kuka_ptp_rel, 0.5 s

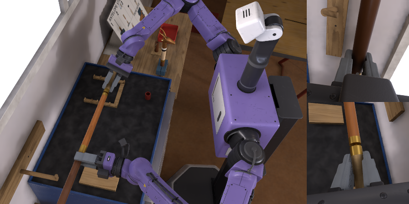R joints 127 47 63 108 98 47 -42, 560 -70 240, 44 54 -72, 89 -19 40, 20. L joints 100 72 70 121 -27 45 5, 629 244 231, 98 -20 -2, 2 1 100, 22. Torso joints 834. Base. Camera 428 750 1237, -4 -60 -80, -100 -1 6

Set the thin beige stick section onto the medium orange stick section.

R: PTP_REL {A1 -1.91, A2 -1.01, A3 1.86, A4 -3.87, A5 5.69, A6 4.61, A7 -4.75}
R: GRIP(0.0)
L: PTP_REL {A1 -0.02, A2 -0.06, A3 0.00, A4 -0.07, A5 0.00, A6 -0.02, A7 0.02}
L: GRIP(0.3)
